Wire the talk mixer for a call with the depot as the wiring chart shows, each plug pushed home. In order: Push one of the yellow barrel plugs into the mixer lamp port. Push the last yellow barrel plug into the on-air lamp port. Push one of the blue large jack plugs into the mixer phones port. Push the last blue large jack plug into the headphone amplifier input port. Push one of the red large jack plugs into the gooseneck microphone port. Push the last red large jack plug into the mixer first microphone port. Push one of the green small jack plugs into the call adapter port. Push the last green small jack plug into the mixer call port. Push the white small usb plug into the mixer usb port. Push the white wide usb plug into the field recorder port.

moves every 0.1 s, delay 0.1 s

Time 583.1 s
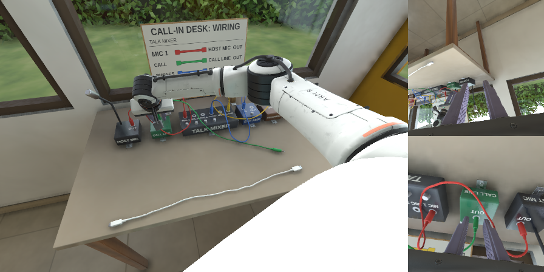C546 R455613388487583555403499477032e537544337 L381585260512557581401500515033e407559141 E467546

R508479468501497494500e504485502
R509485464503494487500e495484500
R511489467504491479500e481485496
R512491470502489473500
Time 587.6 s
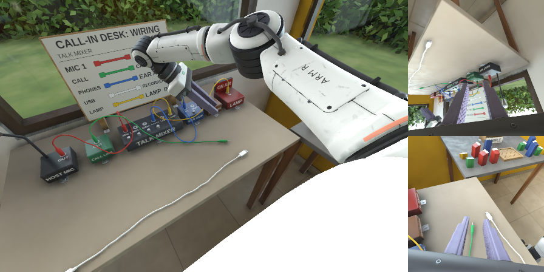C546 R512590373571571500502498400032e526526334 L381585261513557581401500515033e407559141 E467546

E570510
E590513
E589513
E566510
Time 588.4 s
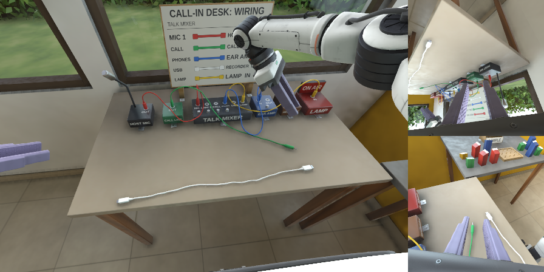C550 R574589355563571468457498410032e569525313 L406584314548557567419500558033e375558195 E494550

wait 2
R500502500
R499509500
R499519499500499500500
R501536498501497500500
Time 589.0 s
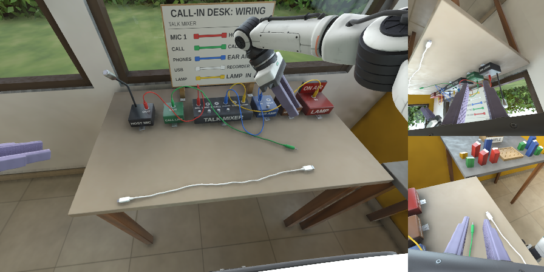C550 R574590355563571468456498410032e569526313 L406584314548557566419500558033e375558195 E494550

R505551496501496500500
R509553494501497500500e507523501
R512546494501497500500e507518500
R511532495
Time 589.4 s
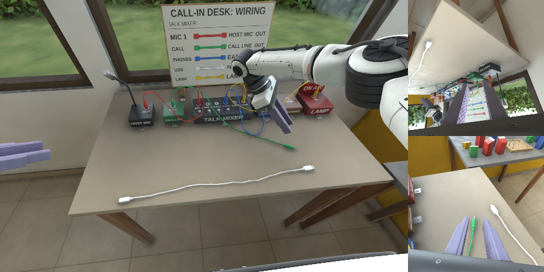C550 R576610353565571472460499408032e571535314 L406584314548557566419500558033e375558195 E494550

R508519497
R504508499
hold
hold
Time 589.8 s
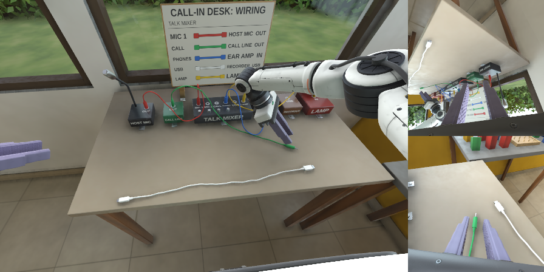C550 R580619351565571473462500408032e573539313 L406584314548557566419500558033e375558195 E494550

R499500500
hold
hold
R499500500
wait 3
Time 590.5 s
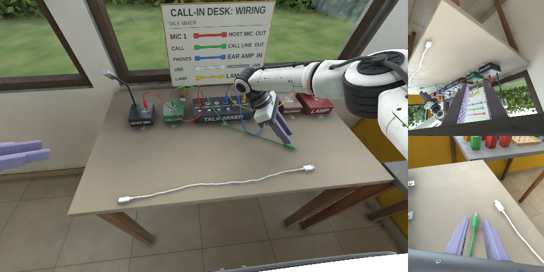C550 R579619351565571473462500408032e573539313 L406584314548557566419500558033e375558195 E494550

R504506499500500499488
R507513498
R509516497
R508516497500499500500
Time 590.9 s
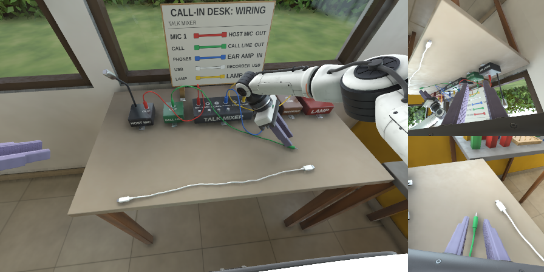C550 R581623351566570473462500408032e573540313 L406584314548557566419500558033e375558195 E494550

R506513498
R505509498
R504505499
R502503500
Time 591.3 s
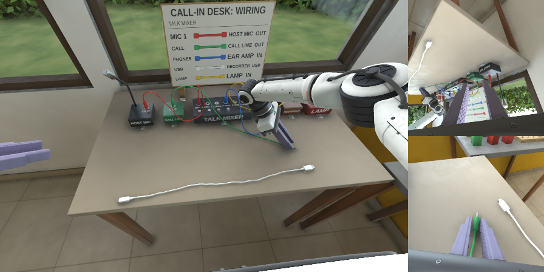C550 R584628350566570473463500407020e574543313 L406584314548557566419500558033e375558195 E494550

hold
hold
hold
R500500500500500500480
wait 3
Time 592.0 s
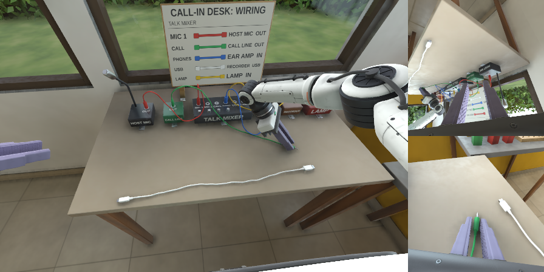C550 R584629350566570474463500407020e575544313 L406584314548557566419500558033e375558195 E494550

hold
hold
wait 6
R501492500
R501483500501500499500
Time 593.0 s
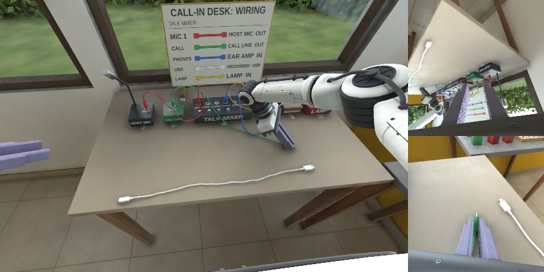C550 R584628350566570473463500407010e575544313 L406584314548557566419500558033e375558195 E494550

R499470501504500498500e509476500
R495460501507501497500e511467499 Le500497498
R488456503515502496500e509464498
R481459506521502495500
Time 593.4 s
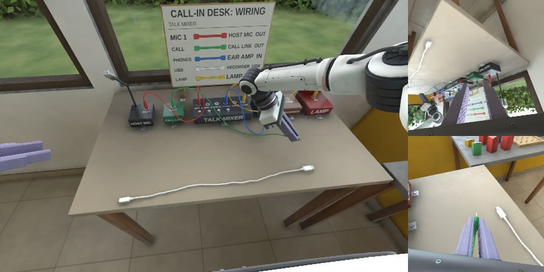C550 R582612351569571483462515409010e580530312 L406584314548557567419500558033e375558195 E494550

R474466510525502496500
R467475513527503498500
R462483515527503501500
R460489516527502504500
